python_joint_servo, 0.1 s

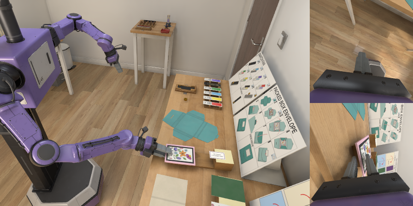R joints 36 32 122 73 -43 46 -11, 708 -251 32, 94 -14 -31, 31 -4 95, 27. L joints 102 83 71 134 43 88 29, 437 300 172, 34 5 -94, 1 -100 -5, 0. Torso joints 786. Base. Camera 606 -858 813, 4 79 -62, 100 -3 3
right.servo_j([0.620, 0.558, 2.137, 1.274, -0.754, 0.808, -0.189])
right.gripper.move(0.027)
left.servo_j([1.785, 1.443, 1.237, 2.338, 0.745, 1.542, 0.500])
left.gripper.move(0.000)
torso.move(0.786)
base.move(0.000, 0.000, 0.000)

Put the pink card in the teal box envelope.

right.servo_j([0.624, 0.554, 2.136, 1.265, -0.753, 0.805, -0.188])
